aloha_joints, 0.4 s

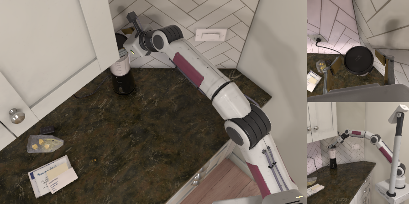R joints -32 38 51 22 43 151, 672 490 310, 50 61 -62, 78 -63 0, 117. Camera -85 414 1291, 46 -3 -89, -12 -99 -3
[-0.557, 0.659, 0.885, 0.386, 0.757, 2.643, 0.82]

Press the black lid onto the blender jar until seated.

[-0.558, 0.676, 0.803, 0.355, 0.824, 2.681, 0.82]
